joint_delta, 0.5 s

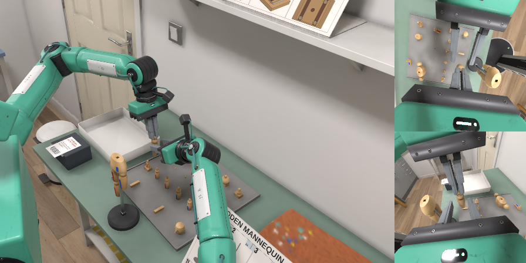R joints 80 13 -74 89 -58 52 -46, 520 202 1083, -30 85 -42, 94 33 -1, 36. L joints 111 58 -90 115 -70 89 -12, 510 236 1103, 8 -20 -98, -95 -33 -1, 4. Torso joints 592. Base. Camera 247 -639 1795, 34 73 -60, 92 -39 5

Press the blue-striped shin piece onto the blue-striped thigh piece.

R487473490491485474499500 L500500500500500500500496 B500500500
